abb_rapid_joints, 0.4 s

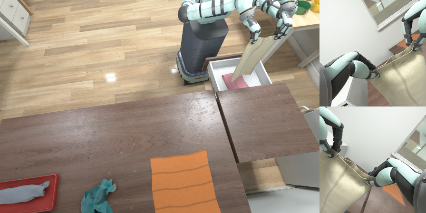R joints 124 56 -64 89 93 -87 93, 654 -60 1152, 33 25 -91, 94 0 34, 0, tips 12 31 106, 22 39 104, 4 42 106. L joints 106 40 -29 88 83 -113 91, 655 62 1151, 33 -26 -91, -94 1 -34, 0, tips 12 -32 106, 16 -45 106, 3 -42 107. Torso joints 120. Base. Camera 1164 -638 1756, -39 4 -92, 20 98 -4
T_ROB_R: MoveAbsJ [123.9,56.3,-64.1,88.6,93.2,-86.7,92.6], vmax, fine, tool0;
T_ROB_R: g_MoveTo 0.0;
T_ROB_R: Set_thumb [11.7,31.1,105.7];
T_ROB_R: Set_index [21.6,38.8,104.5];
T_ROB_R: Set_middle [4.3,42.1,106.3];
T_ROB_L: MoveAbsJ [105.6,40.4,-29.3,87.7,83.5,-113.4,91.0], vmax, fine, tool0;
T_ROB_L: g_MoveTo 0.0;
T_ROB_L: Set_thumb [12.4,-32.2,106.0];
T_ROB_L: Set_index [16.4,-44.7,106.1];
T_ROB_L: Set_middle [2.8,-42.5,107.1];
Set_torso [120.1];
Set_base [0.0,0.0,0.0];

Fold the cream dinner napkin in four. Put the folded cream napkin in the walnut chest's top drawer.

T_ROB_R: MoveAbsJ [123.8,56.4,-64.1,88.6,93.2,-86.6,92.5], vmax, fine, tool0;
T_ROB_R: Set_thumb [13.8,51.0,98.2];
T_ROB_R: Set_index [16.7,29.8,100.5];
T_ROB_R: Set_middle [4.2,35.1,103.2];
T_ROB_L: MoveAbsJ [105.7,40.3,-29.4,87.6,83.4,-113.3,90.9], vmax, fine, tool0;
T_ROB_L: Set_thumb [14.0,-51.5,99.1];
T_ROB_L: Set_index [16.3,-33.5,101.9];
T_ROB_L: Set_middle [3.9,-34.1,102.7];
Set_base [-4.8,77.8,0.3];
